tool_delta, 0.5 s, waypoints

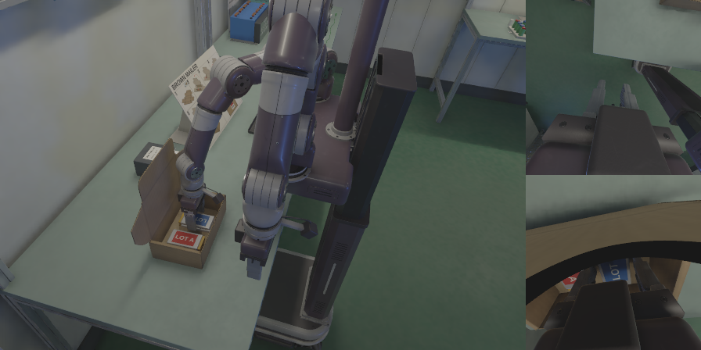R -162 869 724, 0 100 0, 21 0 98, 68. L 28 613 391, 0 100 -2, 28 2 96, 30. Base. Camera 1679, 4 68 74, 100 -6 0

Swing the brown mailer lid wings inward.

R497507435500500499497 L500500500 B500500500
